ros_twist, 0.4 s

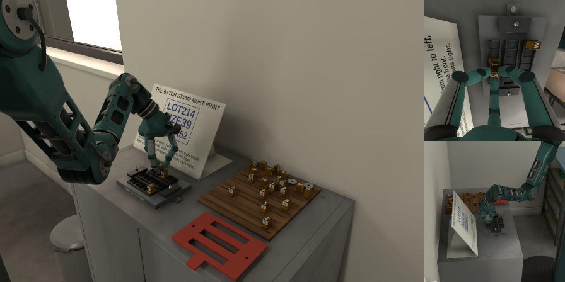R 405 256 954, -4 -16 -99, -97 25 0, 13, tips 0 -16 153, 14 8 153, -10 6 151. Base. Camera 89 -520 1426, 49 76 -43, 84 -54 0

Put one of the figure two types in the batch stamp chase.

twist: {linear: {x: -0.003, y: -0.006, z: -0.015}, angular: {x: 0.23, y: -0.07, z: 0.00}}
gripper: {position: 0.000}
thumb: {thumb_x: 0.000, thumb_y: 0.000, thumb_z: 0.000}
index: {index_x: 0.003, index_y: 0.000, index_z: 0.001}
middle: {middle_x: 0.000, middle_y: 0.000, middle_z: 0.000}
cmd_vel: {linear: {x: 0.000, y: 0.000}, angular: {z: 0.000}}
